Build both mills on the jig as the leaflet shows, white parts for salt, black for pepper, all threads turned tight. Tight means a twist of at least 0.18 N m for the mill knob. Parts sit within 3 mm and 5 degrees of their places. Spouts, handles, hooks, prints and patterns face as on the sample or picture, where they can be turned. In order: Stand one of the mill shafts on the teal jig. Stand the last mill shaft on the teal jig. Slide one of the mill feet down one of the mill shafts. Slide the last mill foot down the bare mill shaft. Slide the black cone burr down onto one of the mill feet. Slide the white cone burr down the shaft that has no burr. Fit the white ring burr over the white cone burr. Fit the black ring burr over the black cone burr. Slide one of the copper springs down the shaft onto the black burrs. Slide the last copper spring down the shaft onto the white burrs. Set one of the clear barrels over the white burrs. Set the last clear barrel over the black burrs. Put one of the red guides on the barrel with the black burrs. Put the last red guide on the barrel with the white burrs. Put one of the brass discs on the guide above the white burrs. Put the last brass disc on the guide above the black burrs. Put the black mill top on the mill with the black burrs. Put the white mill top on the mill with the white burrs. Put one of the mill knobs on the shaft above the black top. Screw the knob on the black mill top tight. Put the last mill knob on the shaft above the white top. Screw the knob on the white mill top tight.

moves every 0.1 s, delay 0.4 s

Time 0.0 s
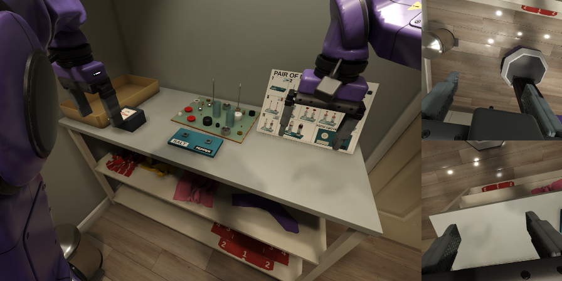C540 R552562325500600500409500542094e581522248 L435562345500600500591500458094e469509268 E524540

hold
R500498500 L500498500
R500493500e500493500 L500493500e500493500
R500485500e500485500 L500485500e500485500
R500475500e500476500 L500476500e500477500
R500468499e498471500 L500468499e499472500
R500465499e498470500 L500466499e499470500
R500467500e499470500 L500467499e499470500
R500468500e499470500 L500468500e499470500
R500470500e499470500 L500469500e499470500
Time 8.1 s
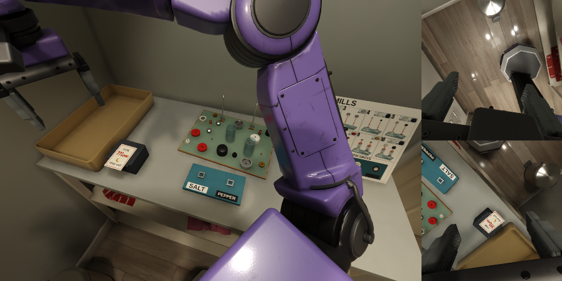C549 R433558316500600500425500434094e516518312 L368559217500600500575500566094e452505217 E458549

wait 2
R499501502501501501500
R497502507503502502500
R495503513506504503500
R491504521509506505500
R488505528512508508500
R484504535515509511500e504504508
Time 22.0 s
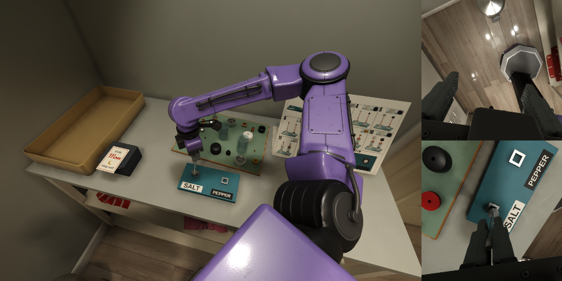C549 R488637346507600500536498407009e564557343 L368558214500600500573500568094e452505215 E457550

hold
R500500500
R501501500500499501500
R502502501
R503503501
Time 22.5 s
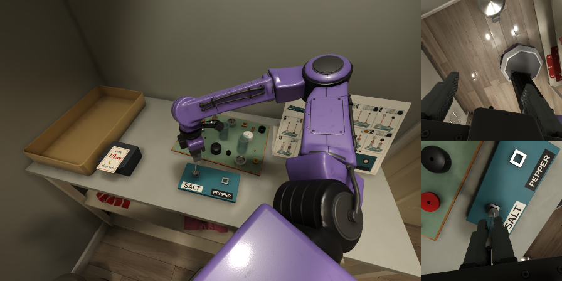C549 R489638347506600499535497407009e565558343 L368558214500600500573500568094e452505215 E457550

R503503502
R503502501
R503501501
R503500501
R503501501
R502502501
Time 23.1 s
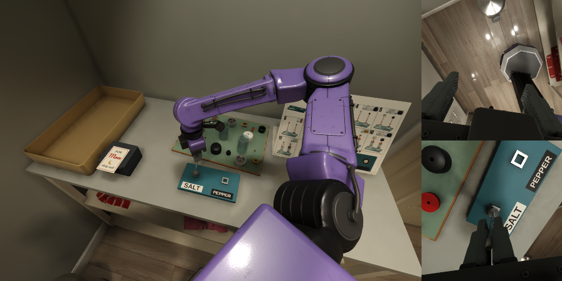C549 R489639347505600500536498407009e567558343 L368558214500600500573500568094e452505215 E457550

R500503500500500499500
R497502499501500498500
R495502497502500496500
R494501497503500495500
R494501496503500494500
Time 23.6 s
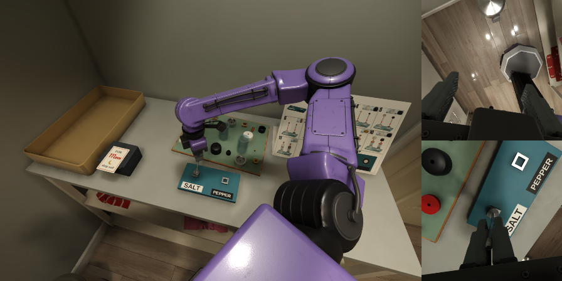C549 R491639348505600499536498407009e568559342 L368558214500600500573500568094e452505215 E457550

R495500496504500495500
R495500496504500495500e481494503
R495501496504500495500e481495503
R495501497503500494500
R495501497503500494500
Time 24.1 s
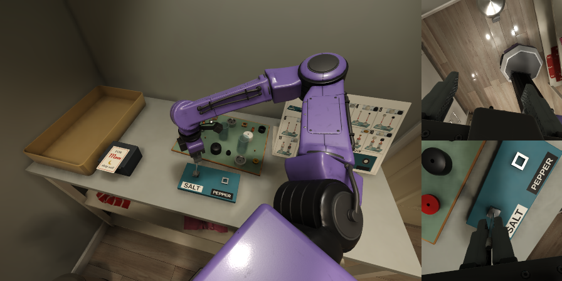C549 R489640347510600502536498407009e563557344 L368558214500600500573500568094e452505215 E457550

R496502498
R497504498502500497500
R499504499
hold
R501500500
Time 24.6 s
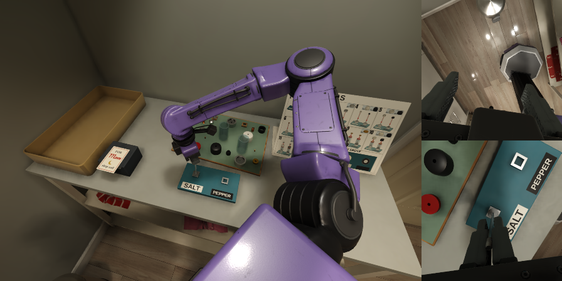C549 R487641345517598506536500407009e555554345 L368559214500600500573500568094e452505215 E457550

hold
hold
hold
hold
hold
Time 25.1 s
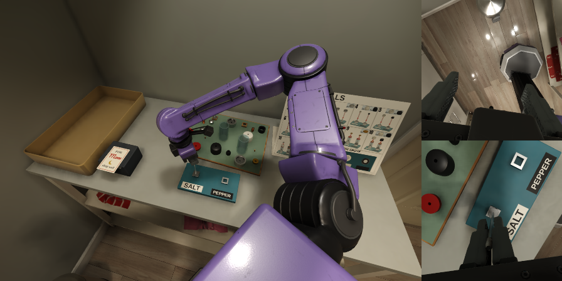C549 R486641345520598508536501407009e552553345 L368559214500600500573500568094e452505216 E457550

R500500500500500500517
hold
hold
hold
R500496500
R500486500499500500500
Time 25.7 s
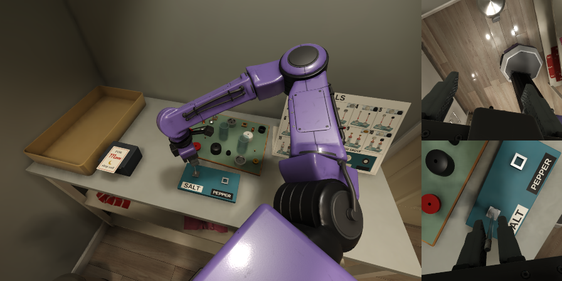C549 R486641345520598508536501407026e552553345 L368559214500600500573500568094e452505215 E457550

R500472500
R500456500
R501447501e513481491
R501447503500499500500e513483491
R503454510500497500500e513489493
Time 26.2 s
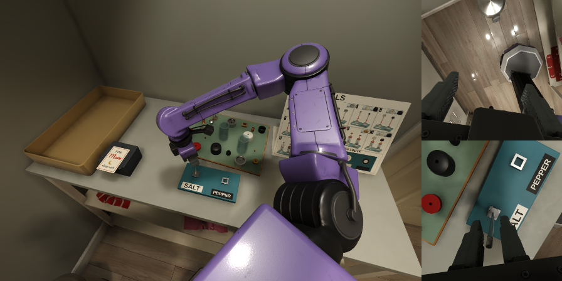C549 R486638345520598508536500407026e553552344 L368559214500600500573500568094e452505215 E457550

R506465523500494500500
R510476539500491499500
R513486555500488499500
R516494566500486500500
R518499572500484500500e512520504
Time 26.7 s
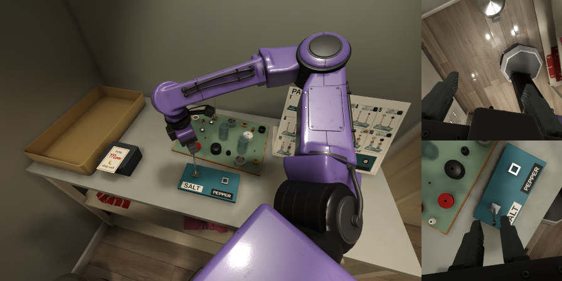C549 R487621347519598508538500407026e557547342 L368559214500600500573500568094e452505215 E457550

R519501574500482500500
R519502575501481500500
R519503576501481500500
R519503576501481500500
R519503576501481500500
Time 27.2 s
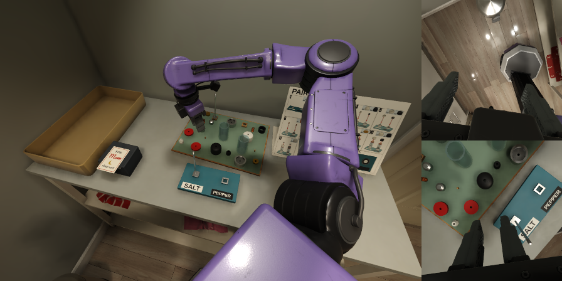C549 R492616368518598510552499415026e562550341 L368559214500600500573500568094e452505215 E457550

R518502576501481500500
R518502576501482500500e479513508
R518502576501482500500
R517505572501483500500
R515509565501485501500
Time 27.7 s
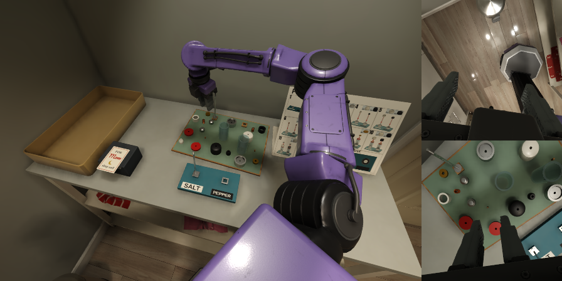C549 R500617399514598514573499432026e561556344 L368559214500600500573500568094e452505215 E457550

R512513553502489501500
R508517537502492501500
R505518523
hold
R501508505
